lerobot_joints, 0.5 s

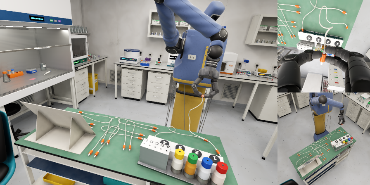R joints 128 8 -117 120 -62 5 101, 653 71 381, 32 -5 -95, -11 99 -9, 6, tips 0 -16 158, 15 12 161, -15 14 160. Torso joints 909. Base. Camera 1546 7 718, -86 -33 -38, -38 92 6
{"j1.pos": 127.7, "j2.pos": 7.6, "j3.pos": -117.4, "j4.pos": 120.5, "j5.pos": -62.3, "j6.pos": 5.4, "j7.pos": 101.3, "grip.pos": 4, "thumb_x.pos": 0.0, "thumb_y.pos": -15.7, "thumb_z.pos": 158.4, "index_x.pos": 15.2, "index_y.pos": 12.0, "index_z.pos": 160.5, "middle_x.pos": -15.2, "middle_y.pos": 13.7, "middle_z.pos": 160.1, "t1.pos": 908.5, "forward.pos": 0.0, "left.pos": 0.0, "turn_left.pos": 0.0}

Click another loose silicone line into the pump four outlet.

{"j1.pos": 120.0, "j2.pos": 11.6, "j3.pos": -125.0, "j4.pos": 123.5, "j5.pos": -60.5, "j6.pos": 0.1, "j7.pos": 97.9, "grip.pos": 0, "thumb_x.pos": 0.0, "thumb_y.pos": -1.8, "thumb_z.pos": 150.4, "index_x.pos": 15.2, "index_y.pos": 0.0, "index_z.pos": 153.5, "middle_x.pos": -15.2, "middle_y.pos": 1.7, "middle_z.pos": 154.2, "t1.pos": 907.1, "forward.pos": 0.0, "left.pos": 0.1, "turn_left.pos": 0.0}
